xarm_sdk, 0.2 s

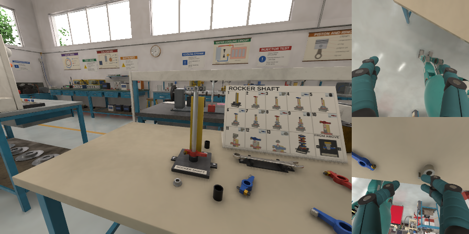R 395 -451 80, -40 18 -90, -14 -98 -14, 44, tips 0 -31 145, 12 30 146, -12 30 147. L 271 381 344, 0 1 -100, 16 -99 -1, 126, tips 0 75 145, 12 -74 147, -12 -74 147. Base. Head 5 15. Camera 201 8 282, 96 8 -26, 9 -100 0
right.set_servo_cartesian([395.5, -451.4, 80.2, -171.1, 24.5, -4.2])
right.set_gripper_position(299)
right.move_thumb(0.0, -31.5, 145.3)
right.move_index(11.5, 30.0, 146.4)
right.move_middle(-11.5, 29.9, 146.8)
left.set_servo_cartesian([271.0, 381.0, 343.7, -179.4, -0.1, 9.2])
left.set_gripper_position(850)
left.move_thumb(0.0, 75.1, 145.4)
left.move_index(11.5, -74.0, 146.6)
left.move_middle(-11.5, -74.0, 146.6)
base.move(0.0, 0.0, 0.0)
head.move(4.9, 14.9)

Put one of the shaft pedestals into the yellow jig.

right.set_servo_cartesian([376.9, -483.1, 70.3, -178.4, 27.1, -20.4])
right.set_gripper_position(301)
right.move_thumb(0.0, -31.1, 145.1)
right.move_index(11.5, 29.5, 146.2)
right.move_middle(-11.5, 30.0, 146.8)
left.set_servo_cartesian([271.2, 380.9, 343.5, -179.4, -0.1, 9.2])
